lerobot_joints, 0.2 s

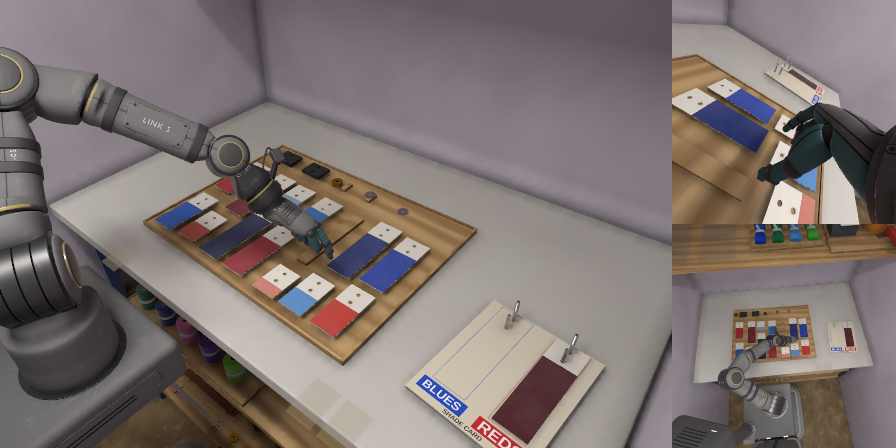R joints -66 45 -80 126 15 25 84, 446 -132 80, 32 -3 -95, -4 -100 1, 41, tips 13 3 105, 13 76 105, 5 37 63. Torso joints 514. Base. Camera -22 -612 651, 58 53 -62, 65 -76 -4
{"j1.pos": -65.9, "j2.pos": 44.8, "j3.pos": -80.0, "j4.pos": 126.3, "j5.pos": 14.6, "j6.pos": 25.1, "j7.pos": 84.2, "grip.pos": 51, "thumb_x.pos": 12.6, "thumb_y.pos": 2.5, "thumb_z.pos": 104.8, "index_x.pos": 12.6, "index_y.pos": 76.3, "index_z.pos": 105.4, "middle_x.pos": 5.1, "middle_y.pos": 36.9, "middle_z.pos": 62.7, "t1.pos": 514.0, "forward.pos": 0.0, "left.pos": 0.0, "turn_left.pos": 0.0}

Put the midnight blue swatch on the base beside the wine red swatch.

{"j1.pos": -79.3, "j2.pos": 49.6, "j3.pos": -82.0, "j4.pos": 125.0, "j5.pos": 16.1, "j6.pos": 35.7, "j7.pos": 91.7, "grip.pos": 52, "thumb_x.pos": 12.6, "thumb_y.pos": 2.6, "thumb_z.pos": 104.9, "index_x.pos": 12.6, "index_y.pos": 76.5, "index_z.pos": 105.4, "middle_x.pos": 5.1, "middle_y.pos": 36.9, "middle_z.pos": 63.0, "t1.pos": 514.1, "forward.pos": 0.0, "left.pos": 0.1, "turn_left.pos": 0.0}
